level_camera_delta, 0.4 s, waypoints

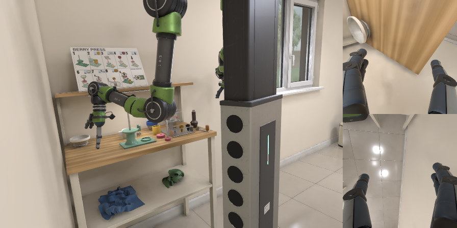R 435 199 1653, -14 99 4, -62 -11 78, 126, tips 0 -75 146, 12 74 147, -12 74 147. L -409 257 944, -46 84 29, 51 52 -69, 126, tips 0 75 145, 12 -74 147, -12 -74 147. Base. Camera 1255, -1 18 98, 100 7 0

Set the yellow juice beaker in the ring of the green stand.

R500500501 L500500501 B487422547
